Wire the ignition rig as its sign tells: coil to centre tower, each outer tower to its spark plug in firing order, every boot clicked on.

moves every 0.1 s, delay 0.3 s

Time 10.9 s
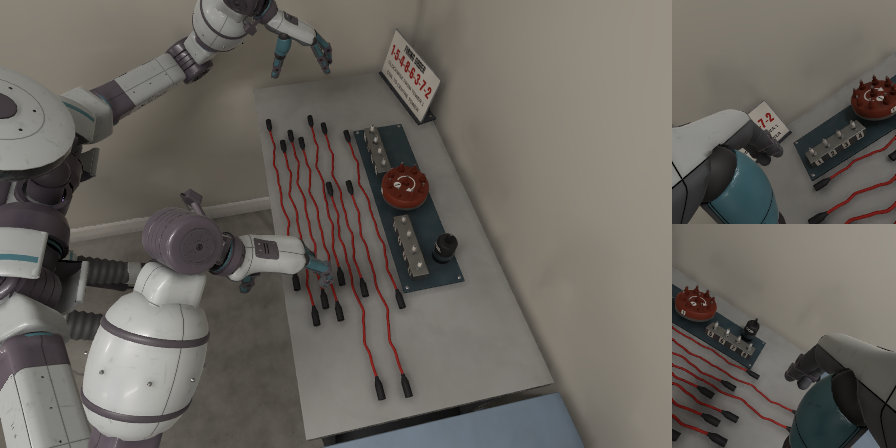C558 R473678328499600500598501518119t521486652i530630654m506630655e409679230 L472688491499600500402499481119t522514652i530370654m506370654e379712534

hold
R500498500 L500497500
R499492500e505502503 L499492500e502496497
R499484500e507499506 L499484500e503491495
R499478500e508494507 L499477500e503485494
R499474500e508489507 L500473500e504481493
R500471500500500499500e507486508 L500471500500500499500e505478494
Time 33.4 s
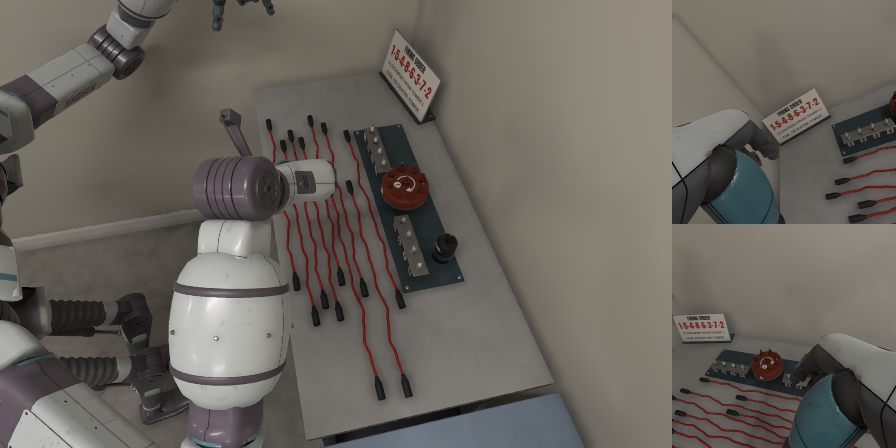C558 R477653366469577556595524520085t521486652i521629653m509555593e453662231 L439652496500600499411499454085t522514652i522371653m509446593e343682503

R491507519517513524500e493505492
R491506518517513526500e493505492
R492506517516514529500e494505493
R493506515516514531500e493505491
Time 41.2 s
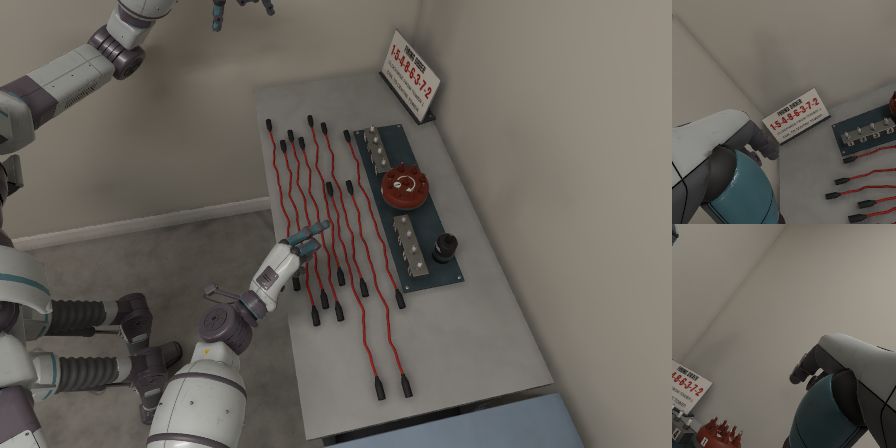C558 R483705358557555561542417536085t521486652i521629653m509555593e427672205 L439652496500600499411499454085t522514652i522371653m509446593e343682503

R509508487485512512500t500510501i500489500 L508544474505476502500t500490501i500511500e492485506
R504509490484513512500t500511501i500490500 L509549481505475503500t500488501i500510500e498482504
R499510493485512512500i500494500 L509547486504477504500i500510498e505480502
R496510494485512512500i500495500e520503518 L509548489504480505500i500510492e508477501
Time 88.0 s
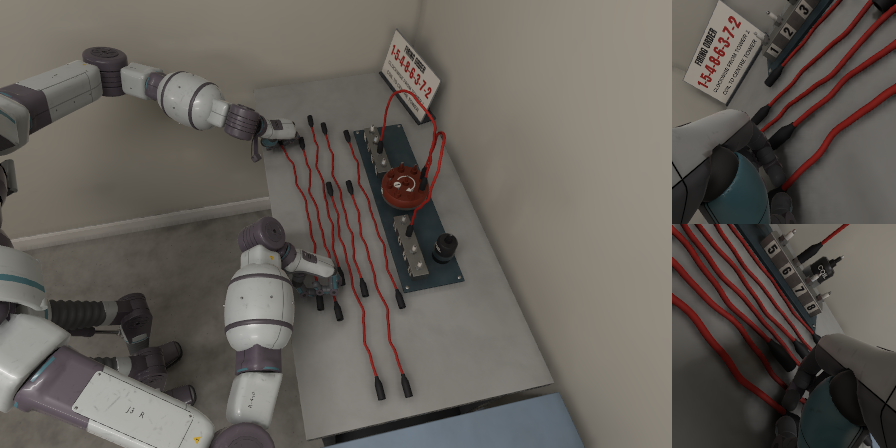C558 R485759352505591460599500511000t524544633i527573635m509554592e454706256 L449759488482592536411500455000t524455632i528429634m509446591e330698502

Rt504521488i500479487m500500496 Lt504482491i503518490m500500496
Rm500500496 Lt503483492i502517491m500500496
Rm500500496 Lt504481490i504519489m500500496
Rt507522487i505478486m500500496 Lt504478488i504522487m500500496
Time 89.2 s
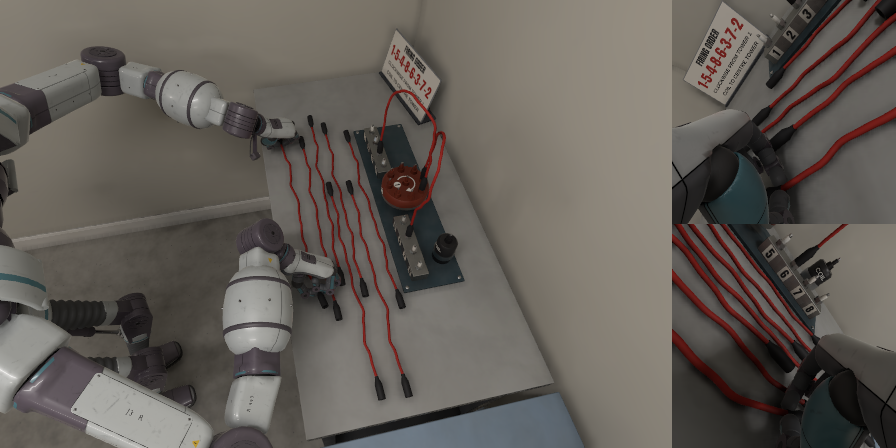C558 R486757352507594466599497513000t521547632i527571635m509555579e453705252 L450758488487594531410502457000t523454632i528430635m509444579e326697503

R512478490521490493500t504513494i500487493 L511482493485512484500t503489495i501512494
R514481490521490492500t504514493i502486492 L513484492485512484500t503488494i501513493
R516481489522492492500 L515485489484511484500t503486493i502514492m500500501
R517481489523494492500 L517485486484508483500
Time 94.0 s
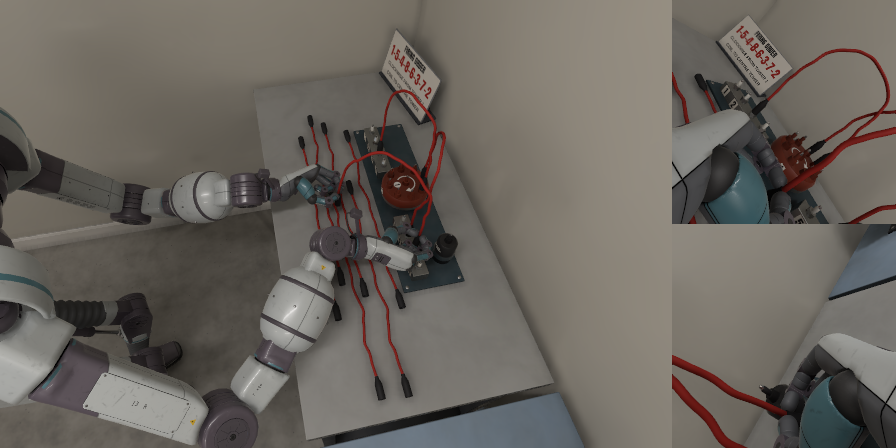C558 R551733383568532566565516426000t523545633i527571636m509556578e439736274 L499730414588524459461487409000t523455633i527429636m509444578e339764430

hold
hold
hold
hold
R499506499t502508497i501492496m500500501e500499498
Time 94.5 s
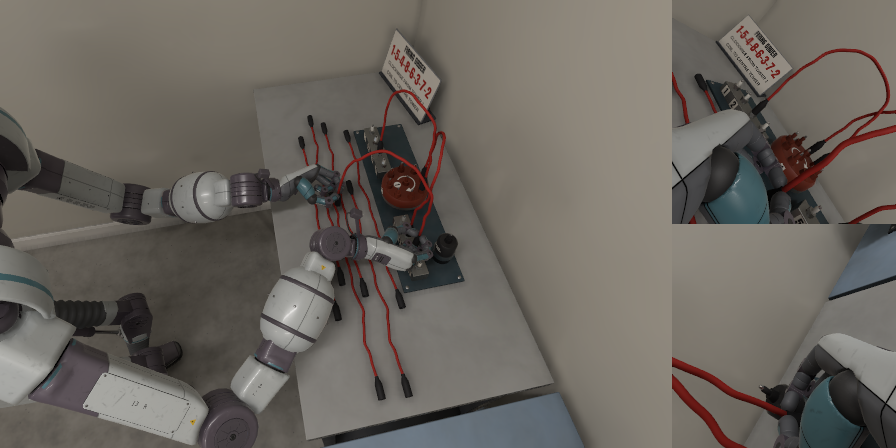C558 R551733383568532566565516426000t523545633i527571636m509556578e439736274 L499730414588524459461487409000t523455633i527429636m509444578e339764430

R498511498t503512495i502489494
R497515497i502488494
R497517498t503513494i502487493
R498520499t503516492i503485491
R498521499t504518490i504482489
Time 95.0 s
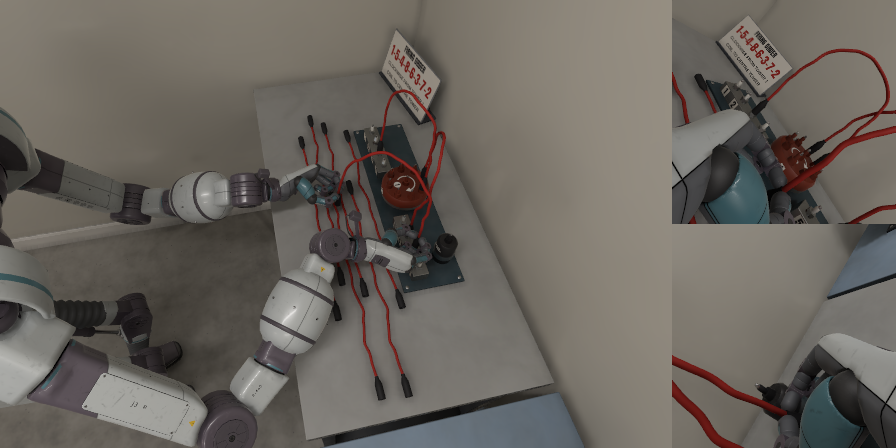C558 R551735382568532566565516426000t523546633i527571636m509556579e439736273 L499730414588524459461487409000t523455633i527429636m509444578e339764430

R498521500t503520489i504480488
Rt504523487i505478486
R499517500t504525486i505477484
hold
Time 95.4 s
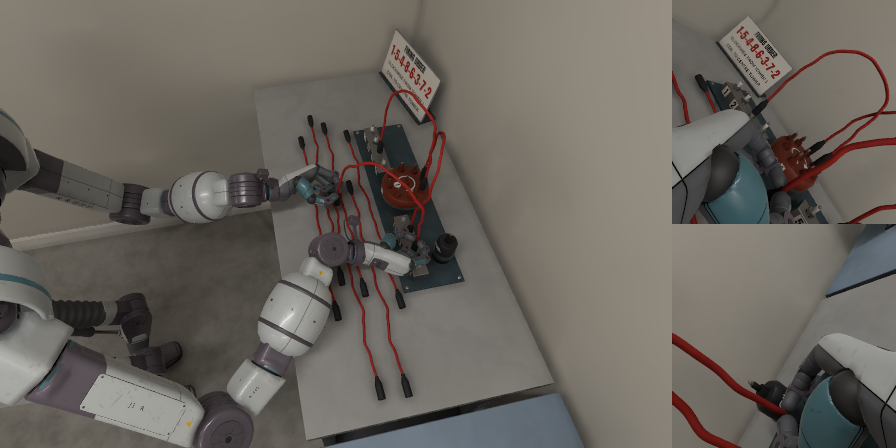C558 R551737382568531567565516426000t524545633i527571636m509556579e437738273 L499730414588524459461487409000t523455633i527429636m509444578e339764430

hold
hold
hold
hold
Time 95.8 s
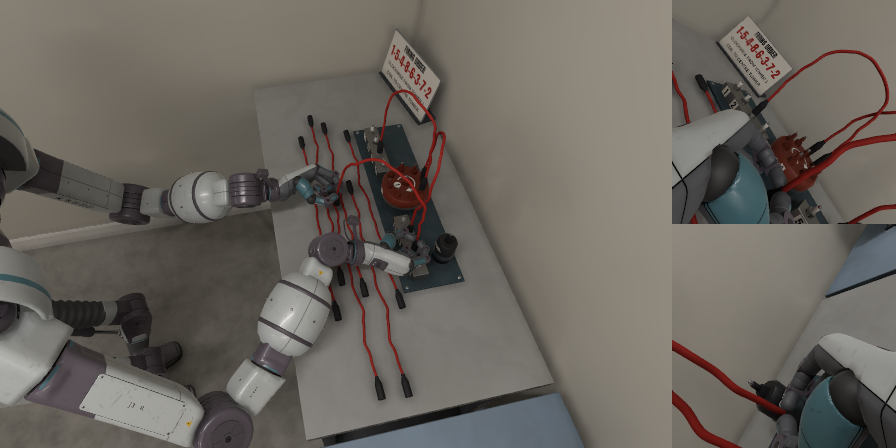C558 R551737382568531566565515426000t524546633i528570636m509556579e437738273 L499730414588524459461487409000t523455633i527429636m509444578e339764430

hold
R499512499e500500498
R499508499t502518490i503484489m500499503e501498497
R499504500t501504497i501497496m500498509
R499500499t500494500i499506499m500499508 L502499500
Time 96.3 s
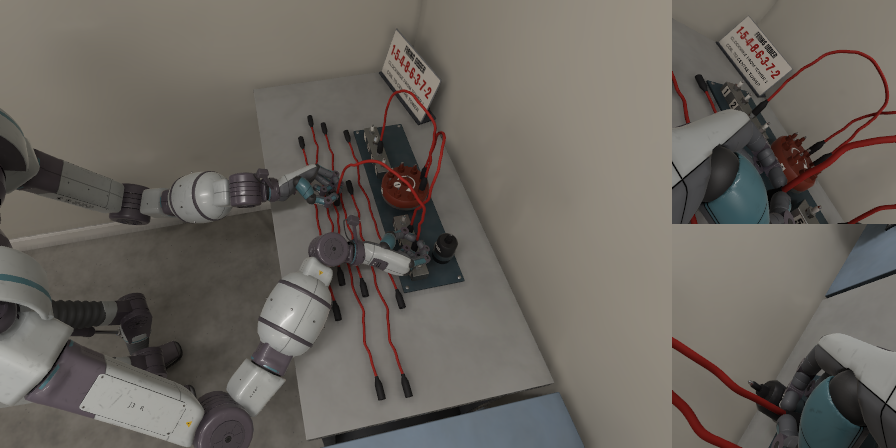C558 R551737382568531566565515426000t524546633i528570636m509556579e437738273 L499730414588524459461487409000t523455633i527429636m509444578e339764430

R498499498t500492501i498508500m500500508 L505491502e508493513
R496499496t500492501i498507500m500502506 L510482504501499500500e517485523
R492497492i499503500m500500505 L523478509501498500500t502492497e529480522
R486494488t500499500m500500504 L536479513501498501500t502493497e539473524
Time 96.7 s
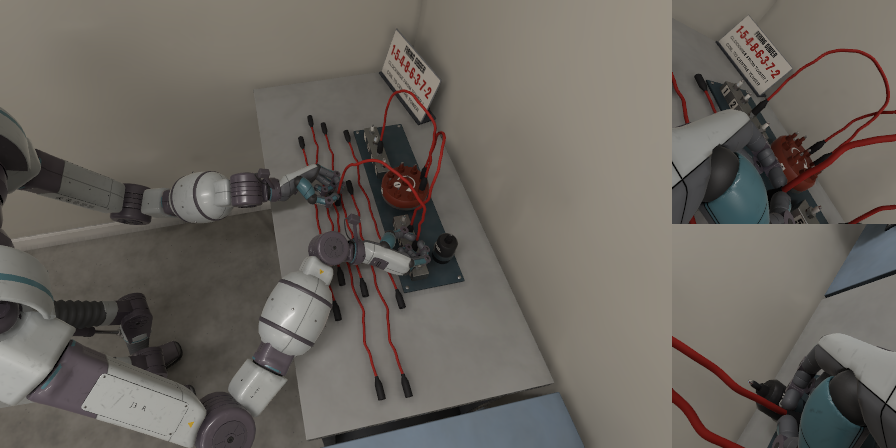C558 R550737382568532566565516426001t524543632i527574635m509554587e438737272 L499730414588524459461487409000t523455633i527429636m509444578e339764430

R479492482t500501500i500499500m500499502 L545483513501498501500e544471519
R472490479 L548488513501497500500t502491496i502508495e544467519
R461491481501497497500m500500499e477507470 L550494509501497500500t502490495i502510494e542471507
R453492485501495495500e467515470 L551495508501497500500t502489495i502511494e542475494
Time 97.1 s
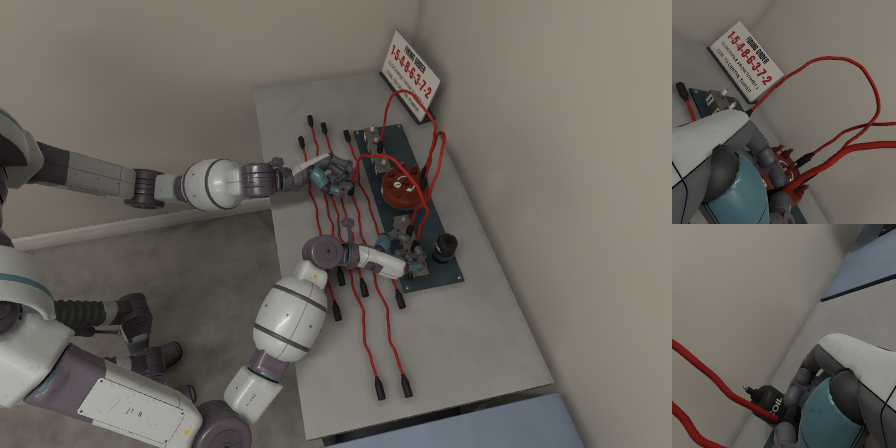C558 R545735376568532566565516426009t524538633i526579635m509554594e435737266 L513720419589525462464488407000t523455633i527429636m509444578e355753441

R455496491501495494500e469514475 L551499502501497501500t502487494i502512493e541480483
R463497497502495495500 L550501498t503486493i503513492e540480480
R473500502501496496500e480512492 L543503495i503514492e533482480
R481501503e478517502 L534504494t503486493e526485483
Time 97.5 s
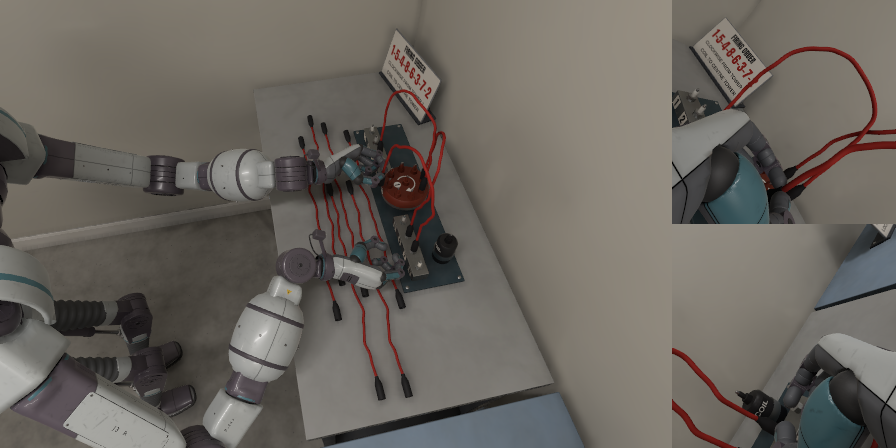C558 R527731370566528570569513429008t524538633i526578635m509554593e425741254 L534718423591525466468489406000t523455633i527430636m509444578e372742441

R490501502501499499500e484514505 L524503494e519489486
L516502495e513492489
L509501496e507496493
Lt502490495i501510494e502499497
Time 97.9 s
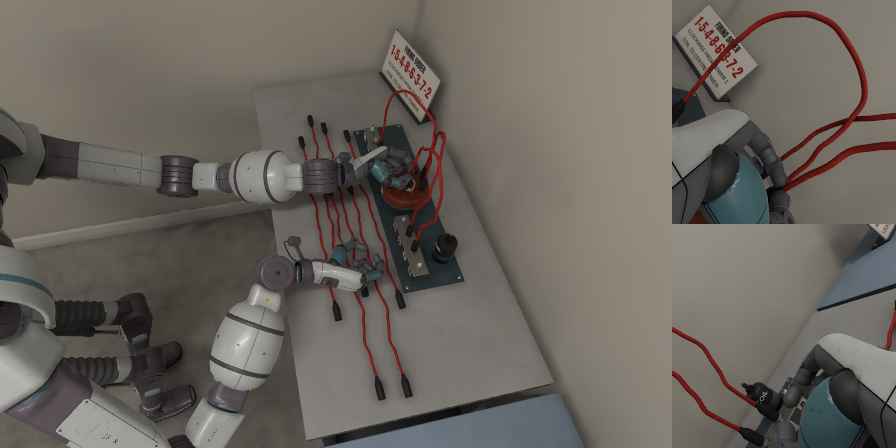C558 R519731371564525573572512432008t524538633i526578635m509554593e418746252 L549719421591525467469489406000t523454633i528430636m509444578e384735434

L500502500t502494497i500507496
hold
hold
R500500500
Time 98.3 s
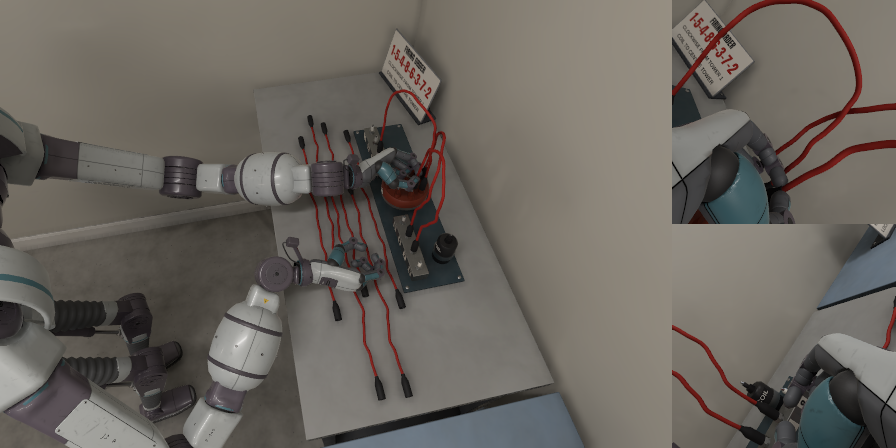C558 R519731371564524573572512432008t524538633i526578635m509554593e417746252 L552720420591525467469489406000t523455633i528430636m509444578e386734433

hold
hold
hold
L500502500499500499500
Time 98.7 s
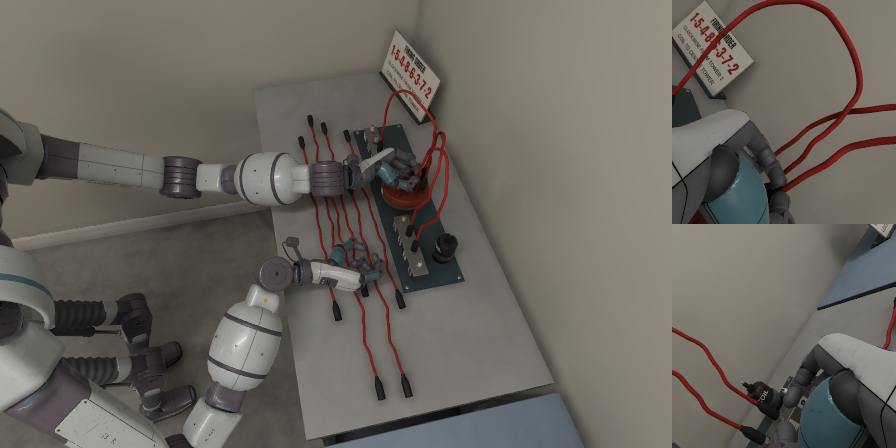C558 R519731371564524573572512432008t524538633i526578635m509554593e417746252 L552720420591525467469489406000t523455633i527430636m509444578e386734433

L500505499
L500507499
L500506500
L500507500
L500507500500500499500
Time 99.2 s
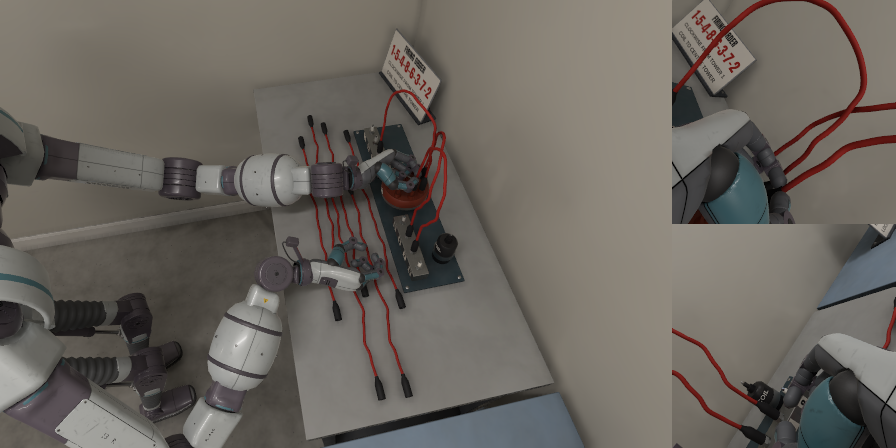C558 R519731371564524573572512432008t524538633i526578635m509554593e417746252 L552721420591524467469489406000t523455633i527430636m509444578e386735432

L500505500
hold
hold
hold
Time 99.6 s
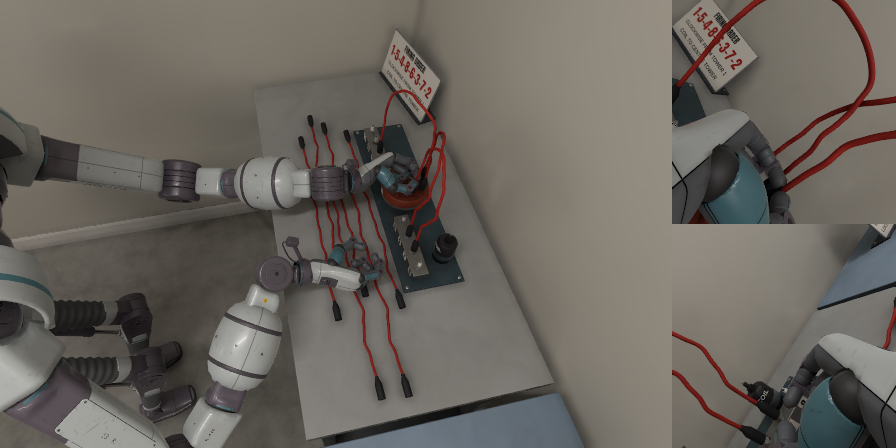C558 R519731371564524573572512432008t524538633i526578635m509554593e417746252 L552724420591524467469489406000t523455633i527430636m509444578e385736431

hold
L499506500t502491497i502508496e499500502
L499512500t502488495i502511494e497502501
L498515501i502512494
L499517501t502487494i502513493
L499521501t503484492i503515491
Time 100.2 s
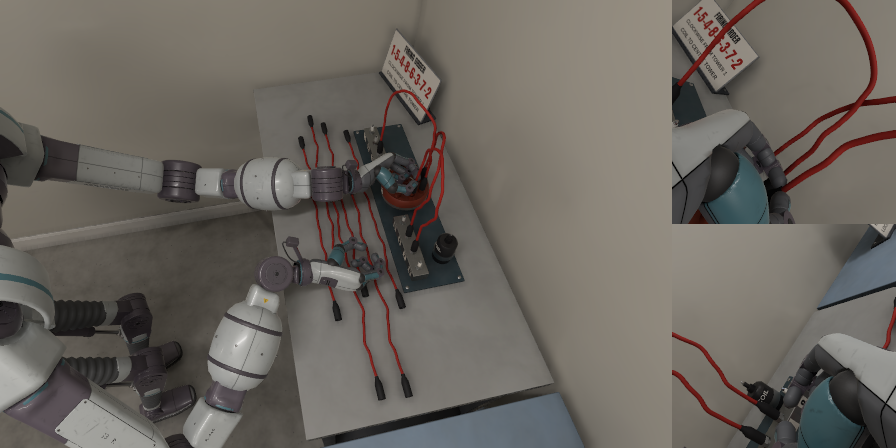C558 R519731371564524573572512432008t524538633i526578635m509554593e417746252 L552725420591524467469489406000t523455633i527430636m509444578e384736431

L500522501t503482491i503517490
L500522501t503479489i504519488
Lt503477487i503521486
Lt502476485i502523484
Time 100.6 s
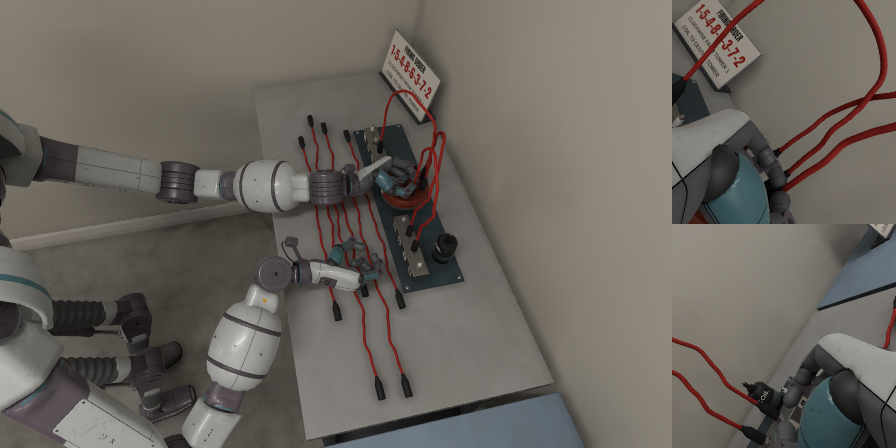C558 R518730371564524573572512432008t524538633i526578635m509554593e417746252 L551728420592523467468490406000t524455633i528430636m509444578e383738430

L501517501t503476486
hold
hold
hold
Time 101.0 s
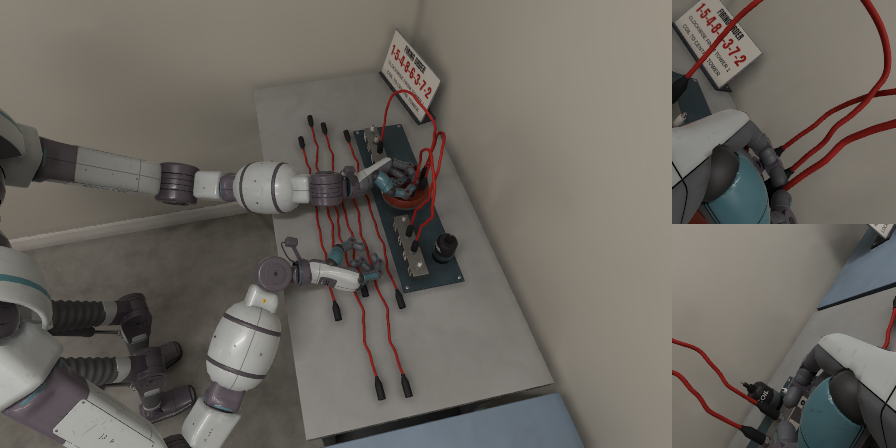C558 R518731371564524573572512432008t524538633i526578635m509554593e417746252 L551729420592523467468490406000t525454633i528430636m509444578e383738430

hold
R499497497497499501500t500499500i500501500 L500512501t503478487i503521486m500501501
R496492493494498501500 L500508501t501490494i501510493m500501506
R493492488488495503500 L500504501t499503499i499496498m500499509e499500503
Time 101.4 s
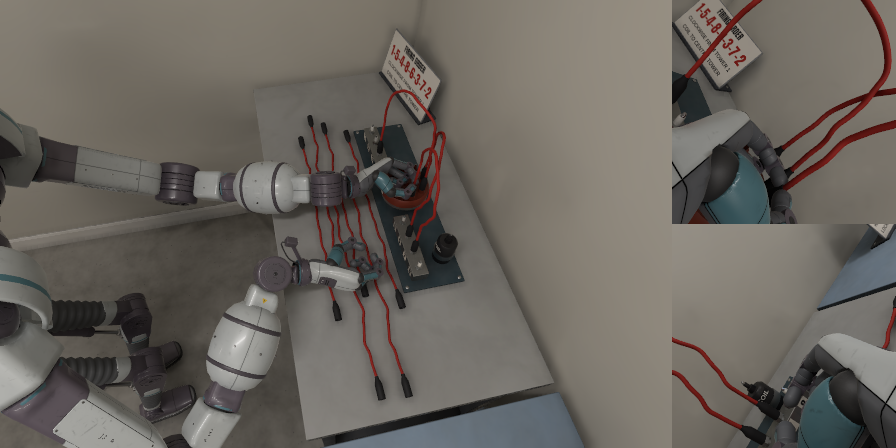C558 R518730371564524573572512432008t524538633i526578635m509554593e417746252 L551729420591523467468490406000t525454633i528430636m509444578e383738430

R491496486483492504500 L500500501t499508501i498491500m500501511
R490497486480491505500e518464468 L498499502t500509501i498491500m500502507
R491499488479490505500e519463473 L496499503t500507501i498493501m500501506
R491500490479490505500e518464477 L489498506t500502500i499498500m500499505
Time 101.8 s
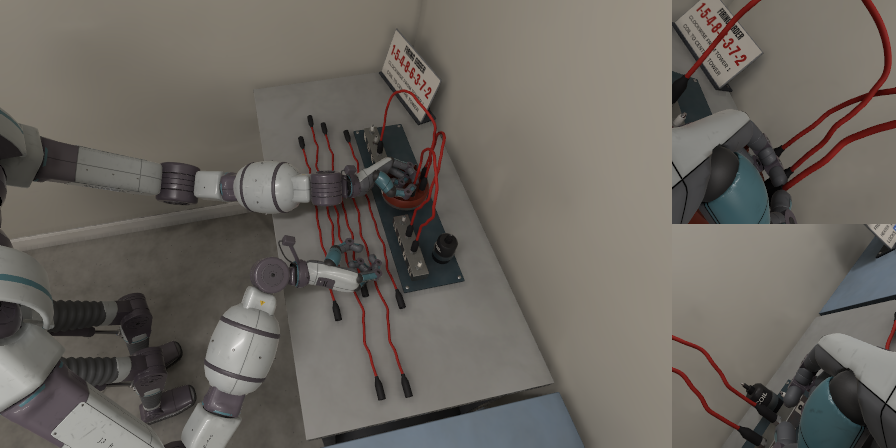C558 R516729368561532572574507434009t524537633i526579635m509554593e419742248 L551729420591524467468489406000t525455632i528429635m509445584e383738430

R492501490479490506500 L481497509500500500500i500501500m499498505
R492501490479491506500 L471494513m499499502
R493501491479491505500 L464494517501502501500m500500499
R493503492479490505500 L460494524507510505500e465505542
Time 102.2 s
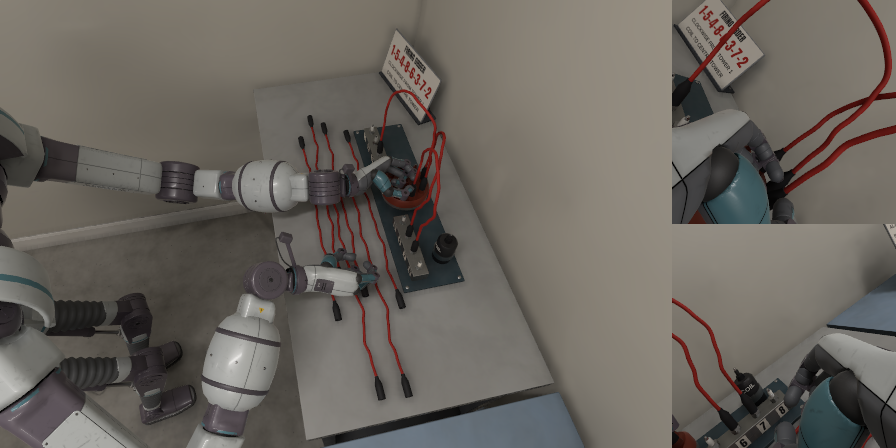C558 R512729362549555567583494444009t524537633i526579635m509554593e427728236 L549728421591524467469489406010t524463633i526419635m509447592e382739432

R494502493479490505500 L459493530513517509500e464494556
R493503494479491506500 L461494531517522511500e466477570
R493504495479491506500 L465496528518523511500e471459578
R494505494479491505500 L469497527519523511500
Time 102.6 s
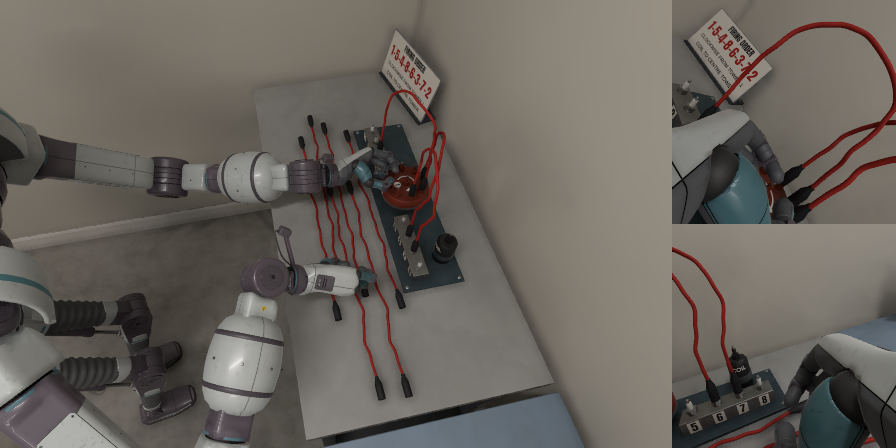C558 R508731357535579551591485461009t524537633i526579635m509554593e434714232 L533725429587531462462494408009t524463633i526421635m509446593e366742448

R494506493480491505500 L470499527520522511500
R494506494480491506500 L471499527521521511500
R494506494479491506500 L471500526522520510500
R493507495479491505500 L472501526522519510500
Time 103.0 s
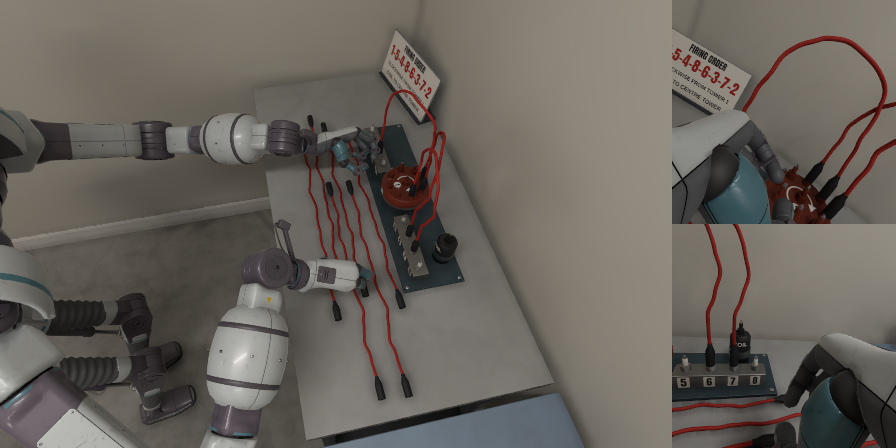C558 R505732354525591531595482476009t524537633i526579635m509554593e438710233 L519725438570551450439506421009t524463633i526421635m509446593e357730471

R493509495479491505500e513493511 L472503526523518510500
R493510495479491505500e513493513 L472503525525516510500
R494511495479491505500e512495514 L471505525526514510500
R494513495480491505500e511497515 L469506526526511511500
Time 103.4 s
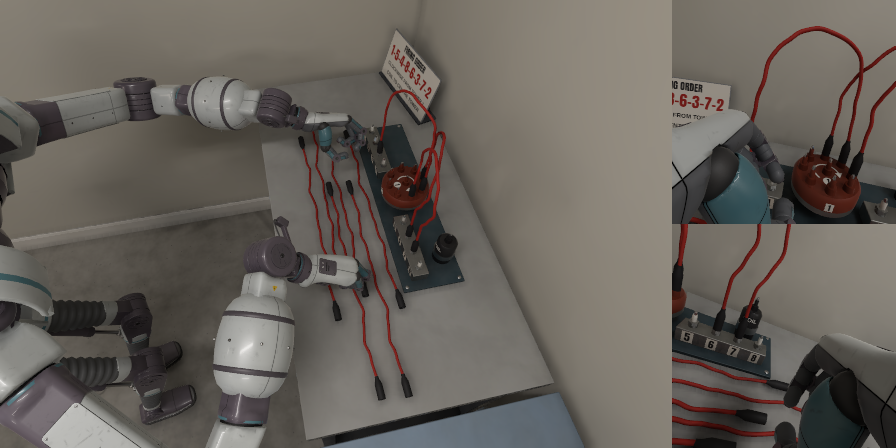C558 R501736350515599503599485496009t524537633i526579635m509554593e445706239 L505727450545577455417518447009t524463633i526421635m509446593e348704493

R494515495480491505500 L468509528527508511500
R494515497483492505500 L468511528527505512500e491476512
R496513498486494504500 L467514529528503513500e493479509
R498514498491497502500 L466519530527501515500e495484506
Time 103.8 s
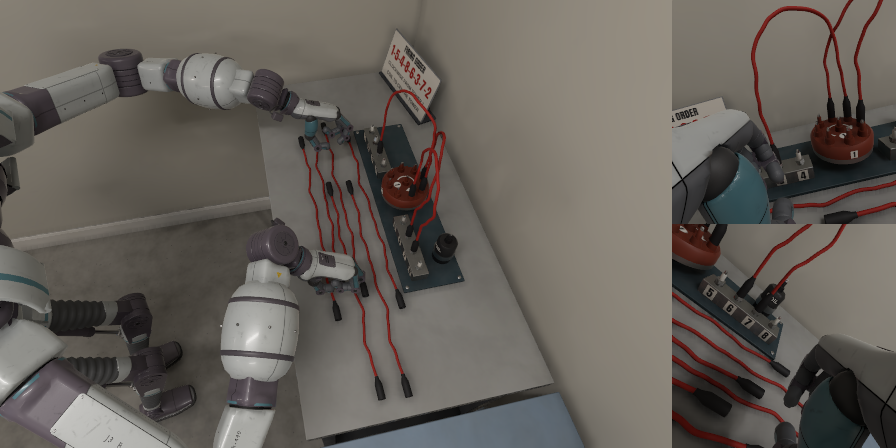C558 R498741346510596475599493512009t524537633i526579635m509554593e449704244 L491730461526595481407520470009t524463633i526421635m509446593e342692501

R499512499 L467524531526499515500e498490503
R499508499499499500500 L472527527521497513500e501495501
L479526520516497511500
L488523512511498508500
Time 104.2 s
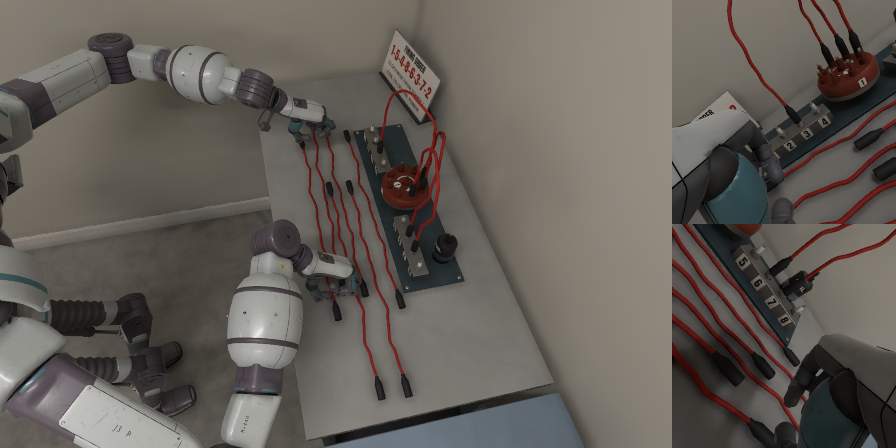C558 R497746345508591460598500520009t524537633i526579635m509554593e451705248 L478735473510599513403513480009t524463633i526421635m509446593e339686503

R500500501 L495520506507499506500
L499512502
hold
hold
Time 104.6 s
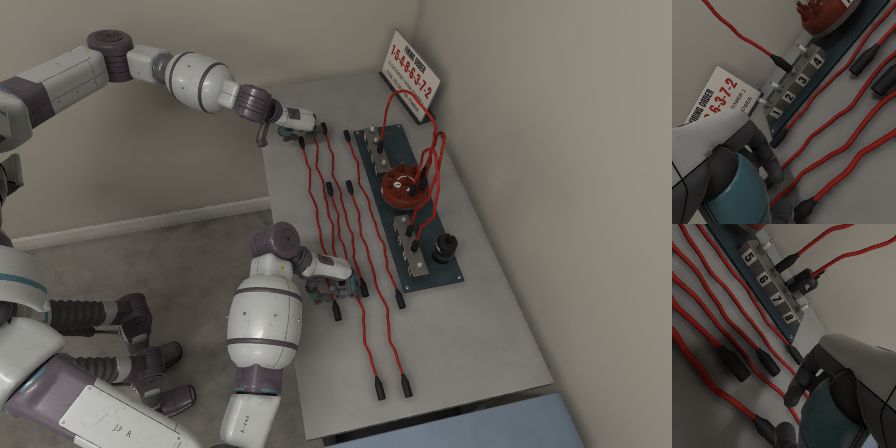C558 R496748345509591459598500521009t524537633i526579635m509554593e450705248 L468747483493593537402502479009t524463633i526421635m509446593e340687503

hold
R499511500 L501510501501500501500
R498522499501501501500 L502520501
R498527499 L501525501
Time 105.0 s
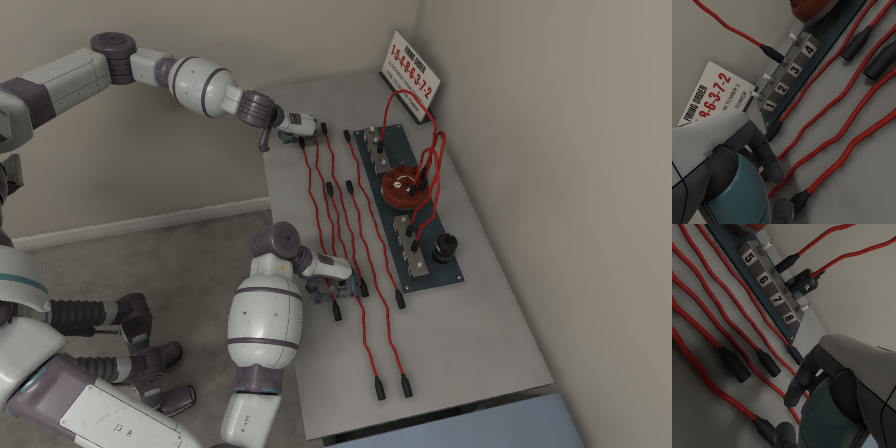C558 R497748345509591459598500521009t524537633i526579635m509554593e450705248 L467749483492592539402500478009t524463633i526421635m509446593e341687503

R500522500 L500521501
R500516501 L499516500e500504499
R499512500 L500512500
R500506499
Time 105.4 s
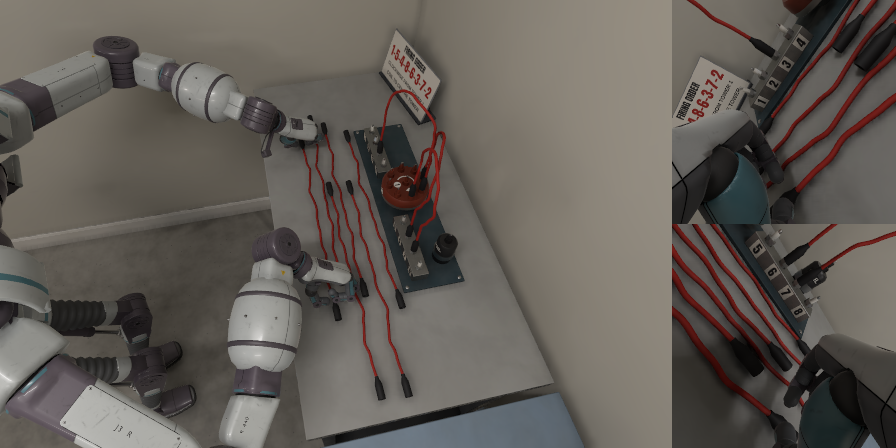C558 R496756344507591460598501520009t524537633i526579635m509554593e448709248 L468756484491591539402499478009t524463633i526421635m509446593e342691501

R500503499 L500503500
hold
Li500499501
Rt500502500i500499501 Lt500499500i500500501
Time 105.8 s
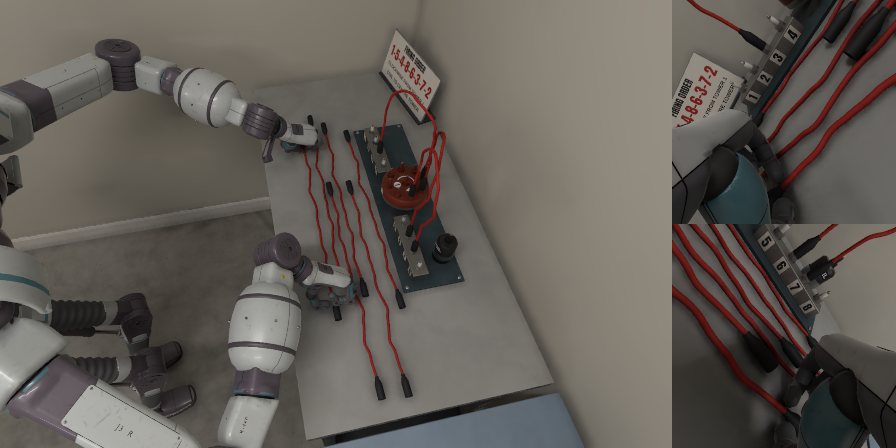C558 R496759345508591460598501520009t524537633i526579635m509554593e448710248 L468759484491591540402500478009t524463633i526421635m509446593e342691501

Rt500505500i500496501 Lt500496500i500504501
hold
Ri500496500 Lt500496500i500504500
Rt500502500i500496500 Lt500497500i501505500
Rt500502500i500496501
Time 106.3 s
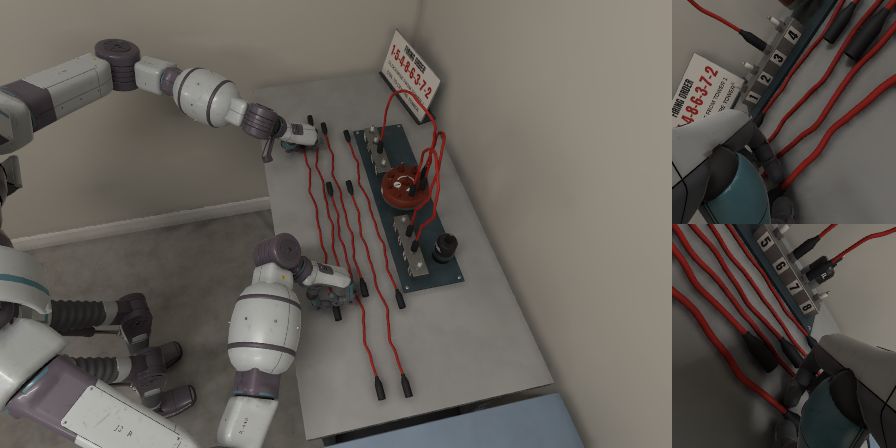C558 R496759345508591460598500520004t524541633i526577635m509554593e448710247 L468759484491591539402500478005t524460633i526424635m509446593e342691501

Rt500503500i500496501 Lt500497500i500504501
Rt500503500i500499501 Lt500497500i500499501
Rt501507496i501493497m500500498 Lt500497498i500503499m500500499
Rt503516491i503485492m500499496 Lt502488493i503512493m500500497
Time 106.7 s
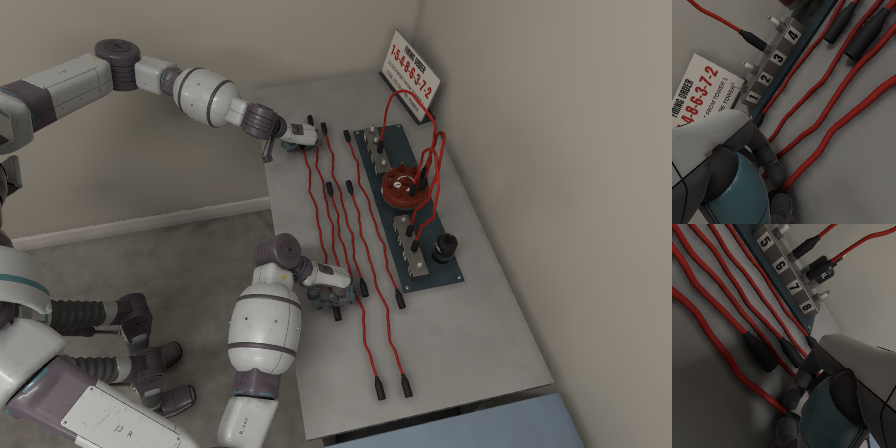C558 R496759345508591460598500520000t524543633i527573635m509554593e448710247 L468759484491591539402500478000t524457633i527427635m509446593e342691501

Rt504522486i505478486 Lt503480488i504520488m500501496
Rt504522487i505478487m500500496 Lt503479488i504521487m500500496
Rm500500496 Lt503478489i503521488m500500496
Rm500500496 Lm500500496
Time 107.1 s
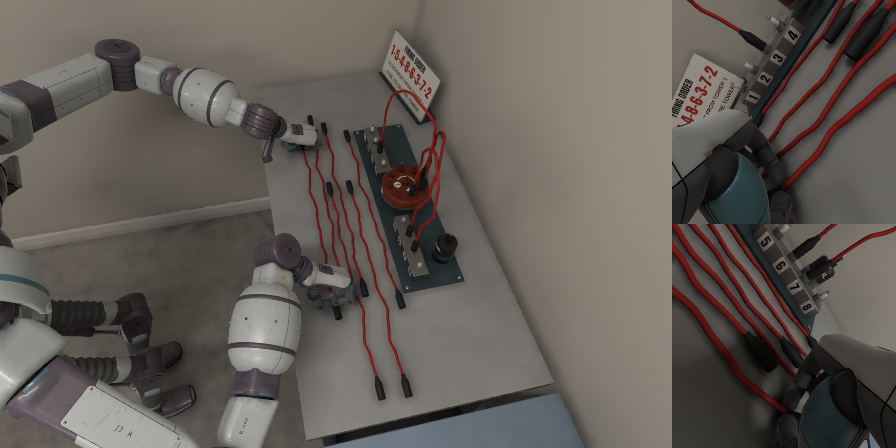C558 R496759345508591460598500520000t524546632i527572634m509554589e448710247 L468760484491591539402500478000t524455631i528429634m509446590e342691501

Rm500500496 Lt504478488m500500496
Rm500500496 Li504522487m500500496
hold
R500501500500500500500t503520489i504480488m500501497 L499501500t504479489i504521488m500500496
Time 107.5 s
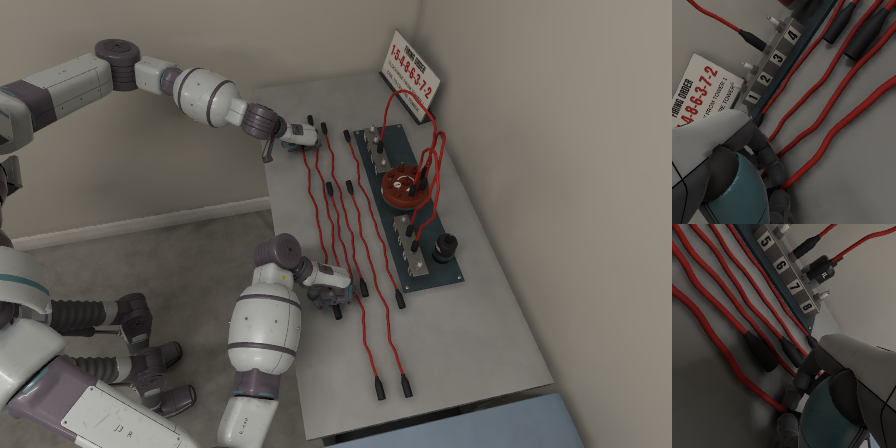C558 R496759345508591460598500520000t524546631i527571634m509554584e448710247 L468759484491591539402500478000t524454632i528430634m509446585e342691501

R500496499504499499500t503518491i504482490m500501497 L500496500497501498500t504482491i504518490
R501489498509498498500t502516492i503484492e495489482 L500488500492502496500t503483492i503517491m500499497
R503480495515497497500t502514493i503486493m500501498 L502478498487503492500t503485493i503515492
R505474491520496497500t502511496i502489495 L505470496482504489500t502489495i502512494m500498498
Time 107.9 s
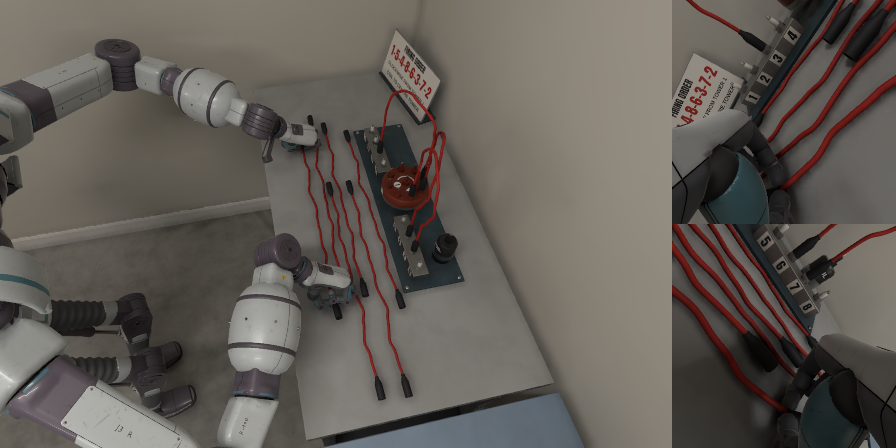C558 R496759345508592462598500521000t524546632i527571634m509555580e447710246 L468759483492592538402500479000t523454632i527430635m509446580e341691501

R509473488523496497500t502512495i501488494 L507470492480506488500t502488494i500513493
R512473486524496496500t502513494i501487493 L511470490479507487500t503486493i501514492
R515476485524496495500t502514493i501486492 L514474486479506487500e485497504
R516477484525497495500i500486493 L516475484479504486500e490500502
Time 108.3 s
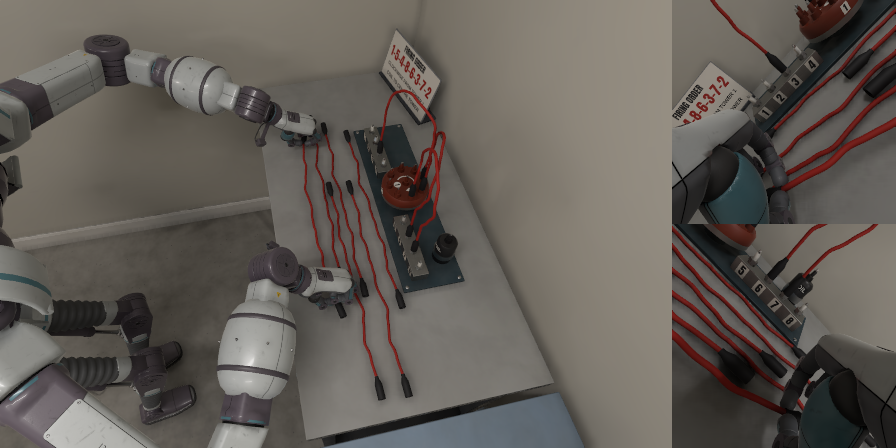C558 R498750343513598487597490524000t524546632i529571635m509556578e441701231 L470749481507598517402510483000t522454633i527430635m509444578e332689505

R519479484525499496500t503513494 L518476479479501487500m500500501e495506499
R520480484525501496500t503513494 L519479475479498487500e499512497
R521482486525503497500 L522480471479495488500t503488494i501512493
R521484487524505498500 L522484469478493490500t503487494i501513493
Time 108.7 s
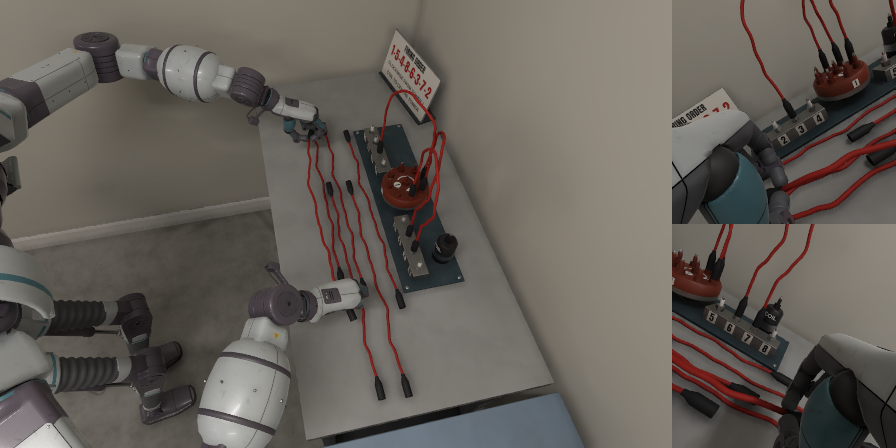C558 R504741339519597516595478523000t523546632i527571635m509556578e433691216 L477740474523597492404522485000t523454633i529430635m509444578e328688506

R522486488524508499500 L522485467478491492500
R522488490523510500500e492495493 L521487465479490493500
R522490492522511502500t503512494i503488493 L521489463479489494500
R522490493521511503500t502509496i502491495 L521490463479488496500
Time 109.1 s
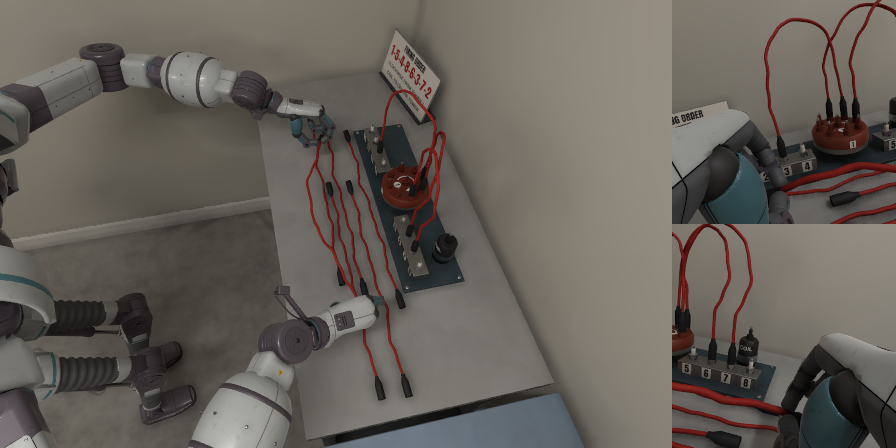C558 R515733335525583549595469505000t523546633i527571635m509556578e424680205 L488730460541584464410530467000t522454633i527430635m509444579e331698502

R520493496521511504500t502507497i501493496 L521492462479488497500
R519493498521512504500t502508497i501492496 L520492461480487497500e522542466
R518494501521513505500t503510496i502490495 L519494461480487498500
R518494505521512505500t502511495i502489494 L518494461479488498500
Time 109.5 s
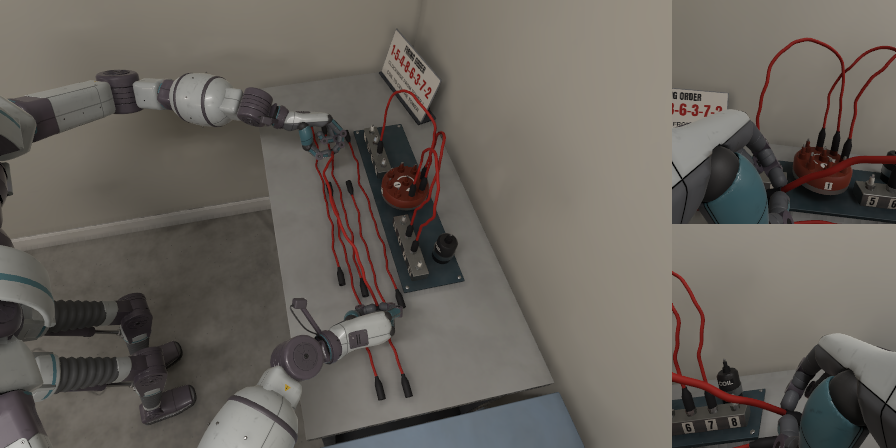C558 R523728333530569566595474484000t523546633i528571636m509556578e423681204 L496726446552570450418523447000t522454633i527430636m509444579e336710495

R519496514520512505500t503512494i502487493 L516496461479489497500
R522498524520512504500t503514493i502486492e507556533 L513498462479489496500
R525499538521512504500e511565548 L510499464480489495500
R527501547520511504500e514568561 L508500468482489494500
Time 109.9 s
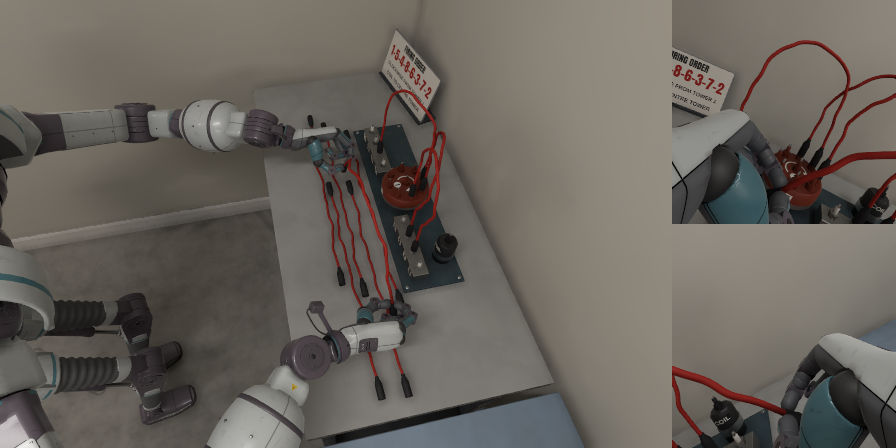C558 R532725336539547579591491460000t523546633i527571636m509556578e422697209 L505722428564549441431505428000t522454633i527430636m509444579e347731475

R527502552515509503500e517559567 L505500476486491494500
R527504552510506502500e519545565 L502502484490494496500
R524504545e518529555 Lt503488494i502512493
R520506536501502500500e515518543 L499501497498499499500t503492497i502508496m500500499
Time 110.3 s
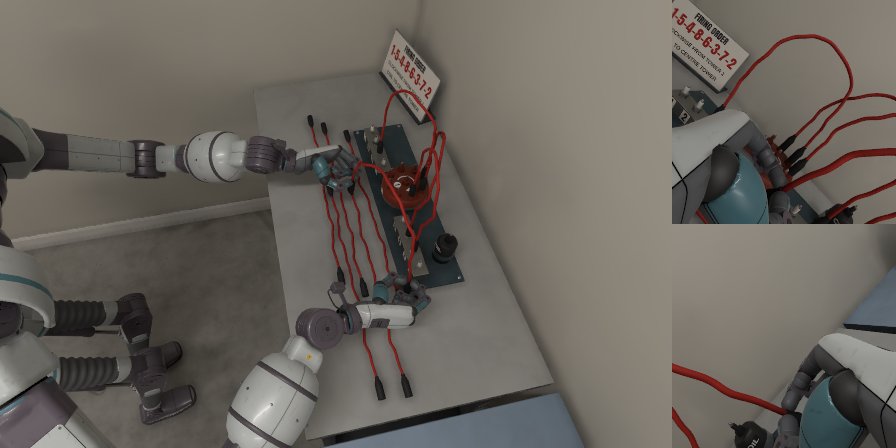C558 R543725353548528583585510447000t523546633i527571635m509556578e427722231 L509721415576529441441490420000t522454633i527430635m509444579e350748454

R515506525e511510530 Lt502494498i501507497
R511505517e507506521
R506503508
Rt503510496i502490495 L500500500
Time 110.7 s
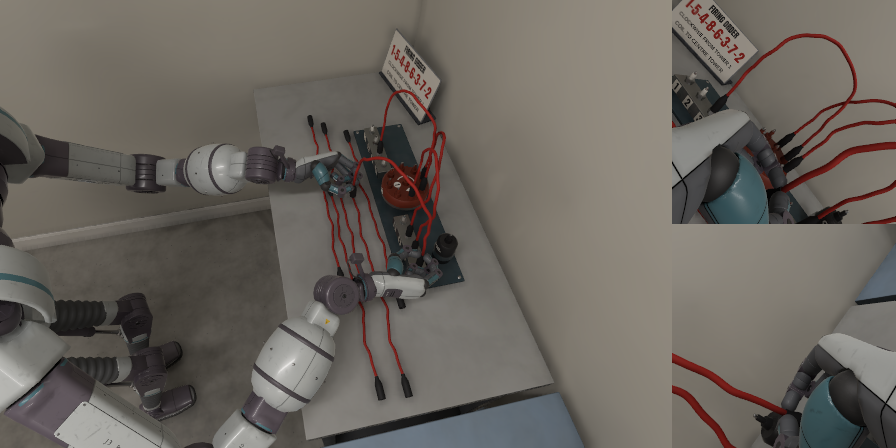C558 R552727368551525583583513445000t523546633i527571635m509556578e434731250 L509721413578524442443487419000t522455633i527430636m509444578e350751449

R499500501t502506498i501493497
hold
Rt502506497
hold
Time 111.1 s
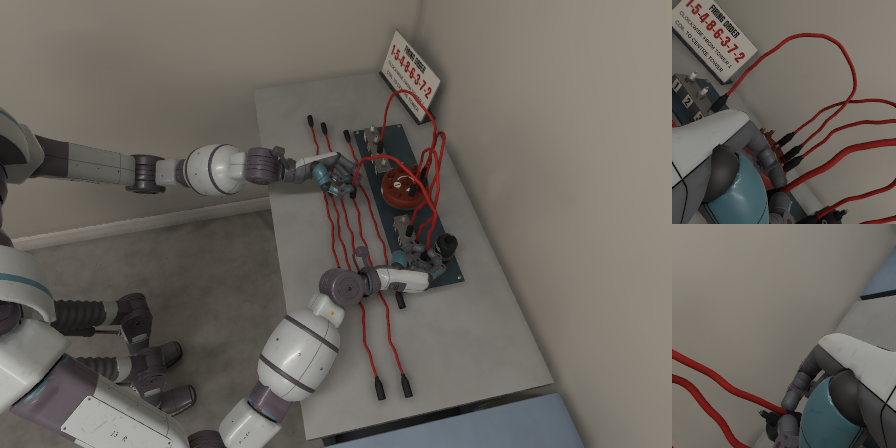C558 R553728370551525582583513445000t523546633i527571636m509556578e434731253 L509721413578524442443487419000t522455633i527430636m509444578e350751449

hold
R500503500
R499506500
R499508500
R500507500
